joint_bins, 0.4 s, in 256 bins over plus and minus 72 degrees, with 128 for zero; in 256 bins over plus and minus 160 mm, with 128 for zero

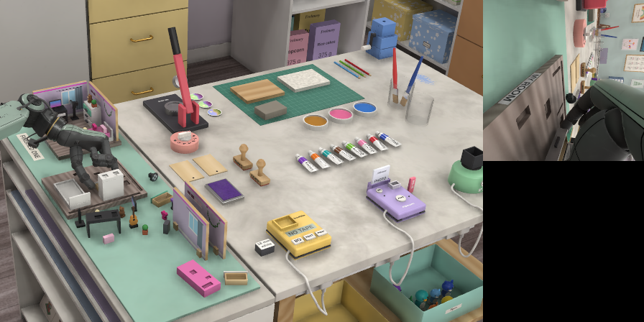R joints -51 10 70 -61 -76 30, 520 212 803, 22 -74 -63, 96 29 0, 33, tips 20 20 148, 20 91 150, 8 54 76, -13 51 68. Torso joints 741. Camera 251 -1519 1951, 30 79 -53, 95 -32 5

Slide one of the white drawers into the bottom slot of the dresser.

129 127 130 129 129 127 39 128 128 128 128 128 128 128 128 128 128 128 128 128
